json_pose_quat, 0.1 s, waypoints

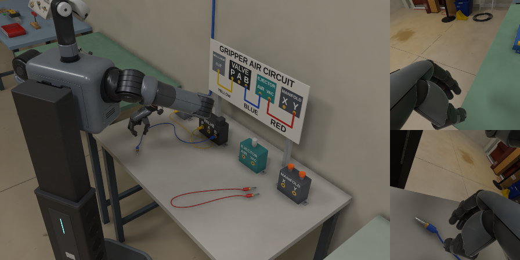R 371 -51 933, -2 -1 -100, -52 86 1, 26, tips 17 25 123, 25 68 125, 6 68 124, -13 40 67. L 471 355 1039, 41 2 -91, 36 -92 14, 26, tips 17 -26 123, 25 -68 125, 6 -69 124, -13 -40 67. Base. Camera -956 -920 2059, 75 33 -58, 41 -91 1
{"right": {"position": [0.371, -0.051, 0.933], "rotation": [0.011, 0.268, -0.963, 0.000], "gripper": 0.026, "thumb": [0.017, 0.025, 0.123], "index": [0.025, 0.068, 0.125], "middle": [0.006, 0.068, 0.124], "ring": [-0.013, 0.040, 0.067]}, "left": {"position": [0.471, 0.355, 1.039], "rotation": [0.029, 0.959, 0.192, 0.205], "gripper": 0.026, "thumb": [0.017, -0.026, 0.123], "index": [0.025, -0.068, 0.125], "middle": [0.006, -0.069, 0.124], "ring": [-0.013, -0.040, 0.067]}, "base": [0.000, 0.000, 0.000]}

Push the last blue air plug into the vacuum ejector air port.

{"right": {"position": [0.364, -0.048, 0.918], "rotation": [0.012, 0.265, -0.964, 0.000], "thumb": [0.017, 0.025, 0.124], "middle": [0.006, 0.068, 0.125], "ring": [-0.013, 0.040, 0.066]}, "left": {"rotation": [0.028, 0.960, 0.190, 0.205], "thumb": [0.017, -0.025, 0.123]}, "base": [0.000, 0.000, 0.001]}
